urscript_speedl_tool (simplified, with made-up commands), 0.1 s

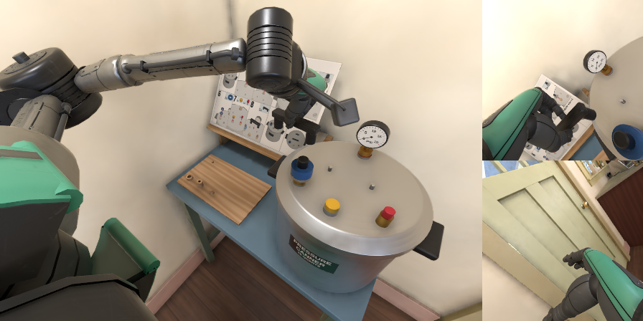R 549 325 -114, 41 17 89, 91 -6 -41, 96, tips 15 -12 123, 21 106 124, 4 106 125, -13 107 122, -28 104 102. L 95 244 377, -9 93 35, -74 17 -65, 8, tips 15 -29 124, 15 -61 125, 6 -45 63, -10 -42 56, -22 -42 51. Base. Head 38 38. Camera 606, -5 68 73, 100 7 0

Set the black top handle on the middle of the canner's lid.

right: speedl(in_tool([0.000, 0.000, 0.000, 0.00, 0.00, 0.00]), a=5)
right: rq_move(0)
right: set_thumb([0.000, 0.000, 0.000])
right: set_index([0.000, 0.000, 0.000])
right: set_middle([0.000, 0.000, 0.000])
right: set_ring([0.000, 0.000, 0.000])
right: set_little([0.000, 0.000, 0.000])
left: speedl(in_tool([0.218, -0.039, -0.054, -0.09, -0.01, -0.11]), a=5)
left: rq_move(255)
left: set_thumb([0.000, 0.000, 0.000])
left: set_index([0.000, 0.000, 0.000])
left: set_middle([0.000, 0.000, 0.000])
left: set_ring([0.000, 0.000, 0.000])
left: set_little([0.000, 0.000, 0.000])
set_base([0.000, 0.000, 0.00])
set_head([0.00, 0.00])
